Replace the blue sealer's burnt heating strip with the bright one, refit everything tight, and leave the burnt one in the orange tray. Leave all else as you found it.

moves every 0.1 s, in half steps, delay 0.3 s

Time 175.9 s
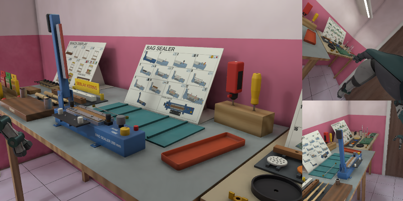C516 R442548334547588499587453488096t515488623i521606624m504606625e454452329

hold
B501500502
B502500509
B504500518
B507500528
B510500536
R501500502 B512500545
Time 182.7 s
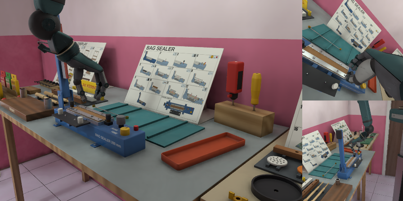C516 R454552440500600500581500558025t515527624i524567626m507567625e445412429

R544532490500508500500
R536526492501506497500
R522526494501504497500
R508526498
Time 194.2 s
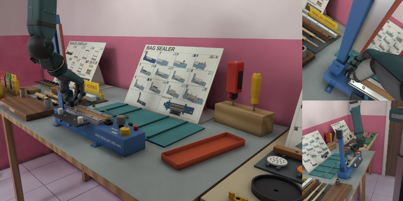C516 R426566478483598513573503569007t516536624i524557625m506559625e420426454

R500496500
R500494500i499493497
hold
hold
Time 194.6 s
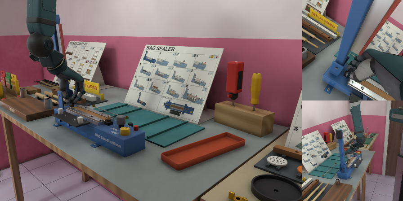C516 R426564477483598513573503568007t516536624i524558625m507559626e420425454

hold
R498496501t500512496i498495499m499492497
R498490501t500510496i499496499m499493497
R500486500t500509497i499497499
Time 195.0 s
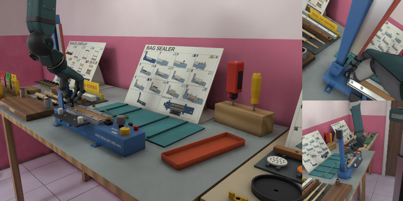C516 R426563477483598513573503568007t516536624i524557625m507559626e420424454

R503484501t500508497m500494497
R514484502500502500500t500508498
R531484505500506500500t500507498i499497499m500494498
R558490506500510500500m500495498
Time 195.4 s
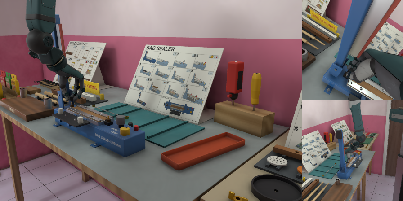C516 R426561477483598513573503568007t515536624i524558625m506559626e420421454

R580498505499514498500i499498499
R591510497498514496500
R593518487497510495500t500507498
R592524479494506492500
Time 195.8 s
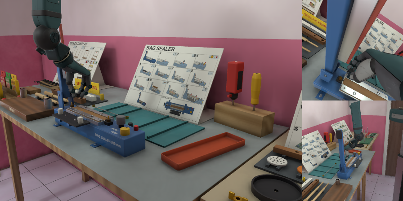C516 R437559479484598514577503563008t515535624i524558625m507559626e425419450

R592528474493504490500t500508498
R591530473491502491500t500509497i500497499m499494497
R589534474491502491500t500510497i500496499
R578546479492502493500
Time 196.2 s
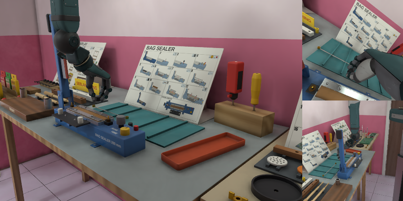C516 R455564475490599512581501559008t515535624i523558625m507559626e434424443

R563558484495500494500
R540558492i499497499
R522550499
R507536501
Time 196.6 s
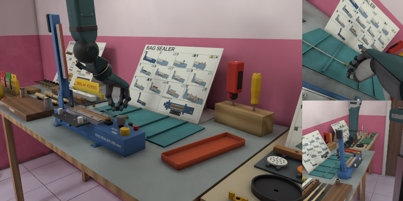C516 R471573471495600506581501558007t514536624i524557625m506559625e441434438

R502522499t501508498m500494498
R499512498500500500500t501506498i499498499m500495498
R502506499
R500504500
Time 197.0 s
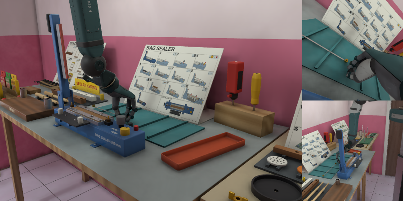C516 R474581471495600506581500558008t514535624i524557625m506559626e441443436

hold
hold
hold
Rt500503499i500499500m500498499
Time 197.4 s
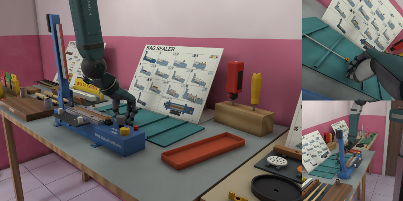C516 R474582471496600506581500558008t515535624i524558625m506559626e441444436

Rt499500500i500499500m500499500
Rt500498500i500502500m500502500
Rt500496500i500504500m500504500
Rt501493500i500508500m500508499
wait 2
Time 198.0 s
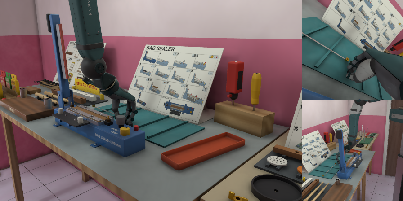C516 R474582471496600506581500558011t514533624i524559625m506560626e441444436

Rm500501500
hold
hold
hold
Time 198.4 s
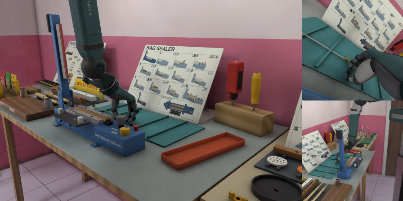C516 R474582471496600506581500558025t515527624i524566625m506567625e441444436

R500492500i500501500
R500482500
R500474500
R500472500
R499468498
R499460498
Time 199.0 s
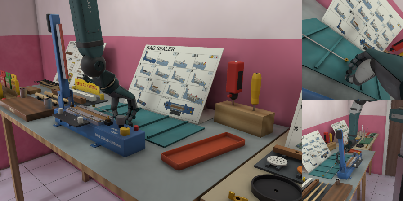C516 R474580471496600506581500558025t515527624i524567625m506567625e441442436

R497448499
R496440497
R496442497
R496452497
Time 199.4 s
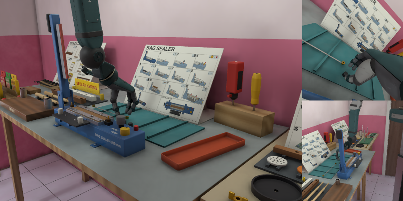C516 R473573471496600506581500558025t515527624i524567625m506567625e442435437

R497472499
R500488500
hold
R500500500
